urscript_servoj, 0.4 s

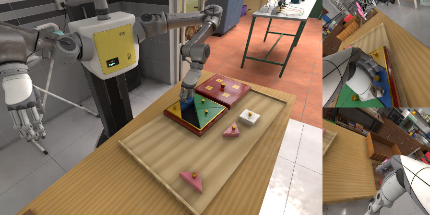R joints 46 131 -44 126 -86 51 -130, 414 -456 242, 0 0 -100, 93 -37 0, 104, tips 9 -10 133, 25 112 135, 6 113 135, -11 113 131. L joints 69 75 -80 138 73 -38 11, 487 143 55, 1 -2 -100, -31 95 -2, 39, tips 14 -22 133, 26 -79 134, 7 -74 135, -11 -44 70. Torso joints 600. Camera 976 -447 609, -59 50 -63, 67 74 -5
servoj([0.8008, 2.2862, -0.7681, 2.2031, -1.4924, 0.8988, -2.2737]) # right
rq_move(0) # right
set_thumb([0.009, -0.010, 0.133]) # right
set_index([0.025, 0.112, 0.135]) # right
set_middle([0.006, 0.113, 0.135]) # right
set_ring([-0.011, 0.113, 0.131]) # right
servoj([1.2045, 1.3046, -1.4025, 2.4065, 1.2699, -0.6663, 0.1859]) # left
rq_move(160) # left
set_thumb([0.014, -0.022, 0.133]) # left
set_index([0.026, -0.079, 0.134]) # left
set_middle([0.007, -0.074, 0.135]) # left
set_ring([-0.011, -0.044, 0.070]) # left
set_torso([0.600])

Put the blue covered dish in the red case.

servoj([0.8015, 2.2873, -0.7691, 2.2034, -1.4919, 0.8980, -2.2743]) # right
set_middle([0.007, 0.113, 0.135]) # right
servoj([1.2336, 1.3182, -1.3879, 2.4153, 1.3170, -0.6773, 0.1778]) # left
rq_move(166) # left
set_thumb([0.014, -0.023, 0.134]) # left
set_index([0.025, -0.075, 0.135]) # left
set_ring([-0.011, -0.043, 0.071]) # left
